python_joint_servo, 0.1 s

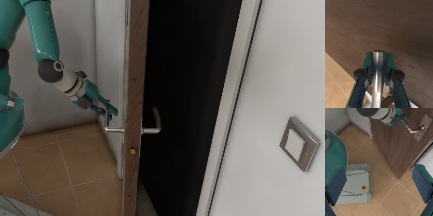R joints 4 9 82 31 91 88, 433 -162 1230, 1 78 -63, 100 -3 -2, 96. L joints -27 29 115 -83 54 25, 548 145 1009, 60 38 -70, 61 35 71, 14. Torso joints 531. Camera 998 -710 1779, -25 75 -61, 92 37 8
right.servo_j([0.068, 0.155, 1.430, 0.541, 1.586, 1.539])
right.gripper.move(0.096)
left.servo_j([-0.463, 0.503, 2.008, -1.453, 0.942, 0.432])
left.gripper.move(0.014)
torso.move(0.531)

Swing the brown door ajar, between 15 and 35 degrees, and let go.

right.servo_j([0.068, 0.156, 1.429, 0.541, 1.586, 1.539])
left.servo_j([-0.510, 0.477, 2.076, -1.447, 0.962, 0.441])
left.gripper.move(0.000)
